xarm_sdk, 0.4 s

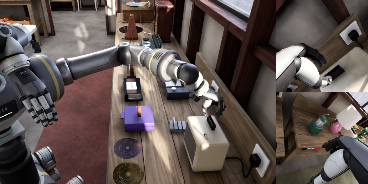R 429 42 1242, 0 0 -100, 100 0 0, 81, tips 13 -10 103, 18 89 104, 3 90 105, -11 90 102, -24 88 86. L 692 543 1071, 6 6 -100, -70 -70 -9, 30, tips 13 -18 104, 20 -60 105, 5 -61 105, -8 -34 56, -18 -33 50. Camera 917 -144 1601, -55 63 -55, 75 66 1
right.set_servo_cartesian([429.4, 41.6, 1242.0, 180.0, 0.0, 90.0])
right.set_gripper_position(850)
right.move_thumb(12.5, -10.3, 103.3)
right.move_index(17.8, 89.0, 104.3)
right.move_middle(3.3, 89.6, 105.3)
right.move_ring(-10.6, 89.9, 102.2)
right.move_little(-23.7, 87.8, 85.8)
left.set_servo_cartesian([691.7, 543.5, 1070.8, -175.0, 0.1, -44.9])
left.set_gripper_position(313)
left.move_thumb(12.8, -18.4, 104.1)
left.move_index(19.6, -60.3, 105.5)
left.move_middle(5.2, -60.9, 104.9)
left.move_ring(-8.5, -33.7, 55.6)
left.move_little(-18.1, -32.8, 50.4)

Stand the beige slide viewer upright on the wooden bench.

right.set_servo_cartesian([429.7, 41.4, 1241.3, 180.1, 0.0, 90.0])
left.set_servo_cartesian([694.1, 542.9, 1065.2, -175.0, 0.2, -44.9])
left.set_gripper_position(318)
left.move_thumb(12.9, -18.2, 104.1)
left.move_middle(5.2, -61.3, 105.3)
left.move_ring(-8.5, -33.8, 55.9)
left.move_little(-17.7, -33.4, 50.4)
